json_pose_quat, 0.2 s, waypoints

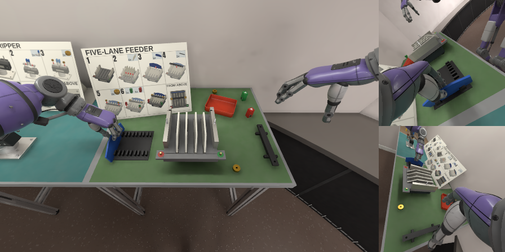R 446 -304 236, 0 0 -100, 65 76 0, 96, tips 15 -12 123, 21 106 124, 4 106 125, -13 107 122. L 484 294 57, 0 0 -100, 0 100 0, 1, tips 15 -39 124, 23 -55 125, 7 -55 125, -10 -41 58. Base. Head 0 50. Camera 158 0 503, 64 0 -76, 0 -100 0
{"right": {"position": [0.446, -0.304, 0.236], "rotation": [0.000, -0.345, -0.939, -0.002], "gripper": 0.096, "thumb": [0.015, -0.012, 0.123], "index": [0.021, 0.106, 0.124], "middle": [0.004, 0.106, 0.125], "ring": [-0.013, 0.107, 0.122]}, "left": {"position": [0.484, 0.294, 0.057], "rotation": [0.000, -0.002, -1.000, 0.000], "gripper": 0.001, "thumb": [0.015, -0.039, 0.124], "index": [0.023, -0.055, 0.125], "middle": [0.007, -0.055, 0.125], "ring": [-0.010, -0.041, 0.058]}, "base": [0.000, 0.000, 0.000], "head": [-0.001, 0.870]}

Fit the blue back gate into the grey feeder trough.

{"left": {"position": [0.484, 0.294, 0.063], "gripper": 0.000, "thumb": [0.017, -0.059, 0.115], "index": [0.022, -0.046, 0.122], "middle": [0.006, -0.045, 0.120], "ring": [-0.010, -0.042, 0.057]}}
